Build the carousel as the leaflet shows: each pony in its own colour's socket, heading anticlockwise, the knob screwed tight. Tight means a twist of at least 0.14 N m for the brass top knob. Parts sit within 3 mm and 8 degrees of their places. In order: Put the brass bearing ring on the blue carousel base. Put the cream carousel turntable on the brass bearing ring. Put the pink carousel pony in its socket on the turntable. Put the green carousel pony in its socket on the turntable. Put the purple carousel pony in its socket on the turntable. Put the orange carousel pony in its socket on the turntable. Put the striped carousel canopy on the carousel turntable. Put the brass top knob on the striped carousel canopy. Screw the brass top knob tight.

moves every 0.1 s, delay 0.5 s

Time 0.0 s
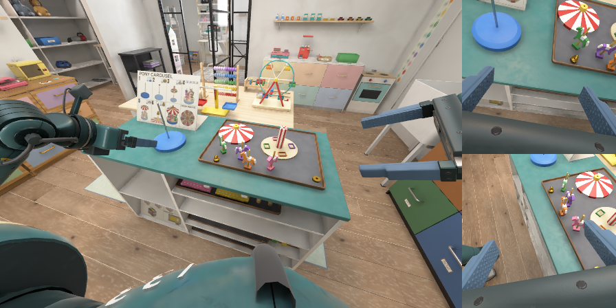C541 R558541304435558549547480586110e635542224 L432567341526565572594500466110e375572255

hold
R500497500 L500497500
R500490500e500491500 L500490500e500491500
R500482500e500481500 L500482500e500482500
R500476500e500478501 L500477500e499477501
R500476500e500481503 L500477500e499477502
R500479500e500481502 L500478500e500479501
R500482500e500479499 L500481500e501481499
R500487500e500479495 L500487500e502485497
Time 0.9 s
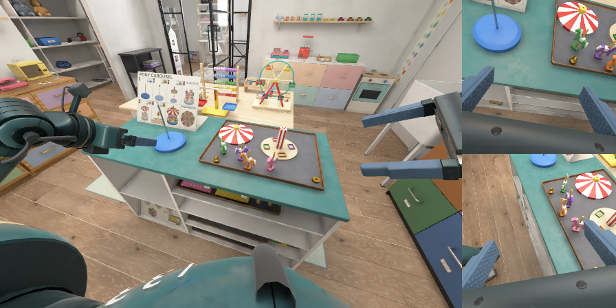C541 R558541304435558549547480586110e635544224 L432567341526565572594500466110e375573255

hold
hold
L500500500
hold
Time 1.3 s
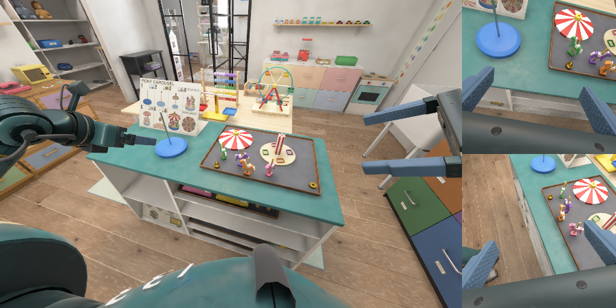C541 R558540304435558548547480586110e635544225 L432566341526565572594500466110e375572256

hold
B502500501
B511501503
B525502507
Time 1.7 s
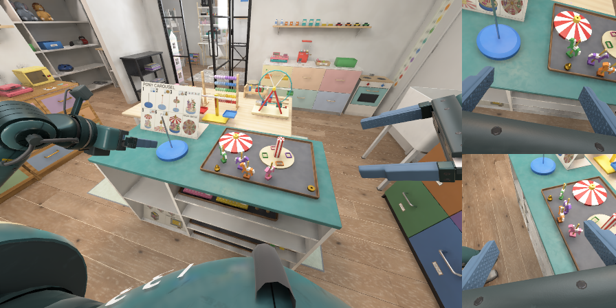C541 R558542304435558548547480586110e635542224 L432568341526565572594500466110e375572255

B540503511
B551503515
B556504516
B555504516
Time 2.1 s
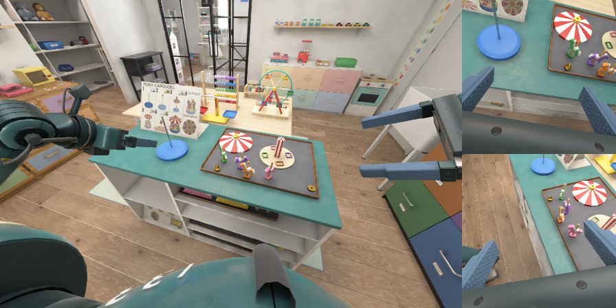C541 R558541304435558549547480586110e635542224 L432567341526564572594500466110e375572255

B549504514
B538503511
B523502507
hold
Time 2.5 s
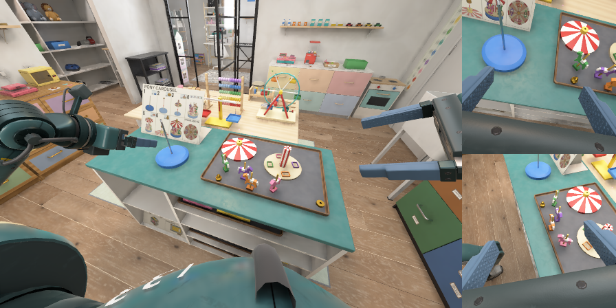C541 R558541304435558549547480586110e635542220 L432567341526565572594500466110e375572253

hold
hold
hold
hold
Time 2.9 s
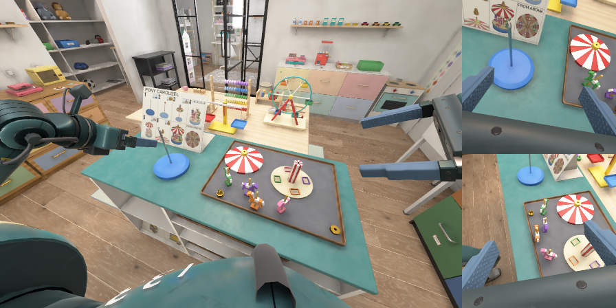C541 R558542304435558548546481586110e635542222 L432568340526565572594500466110e375572253

hold
L505503505500500500460
L512507510500501500460
L519511514500502500460
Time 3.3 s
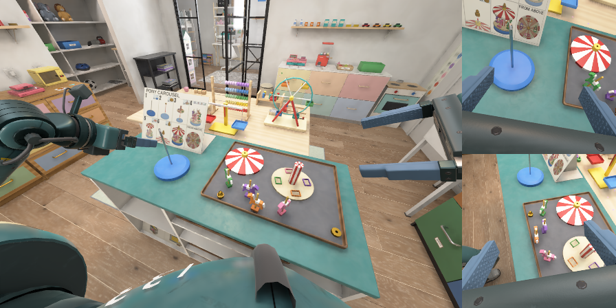C541 R558541304435558549547480586110e635542224 L432567341526565572594500466110e375572255

L524512515500502500461e491466516
L526514514500503500500
L527515509500505500500e501484519
L529515505500506500500e511518521
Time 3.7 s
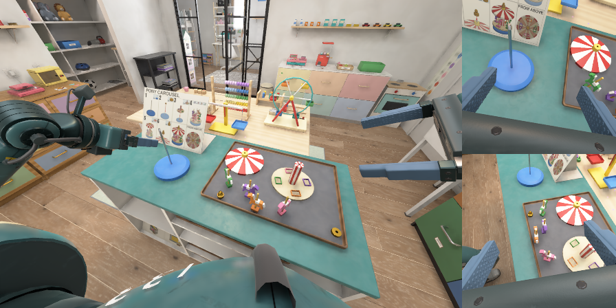C541 R558541304435558549547480586110e635542224 L434568342526565572594500466100e375571255

L532516502500507500500
L539518498500509500500
L547521494500512500500
L551522489500513501500
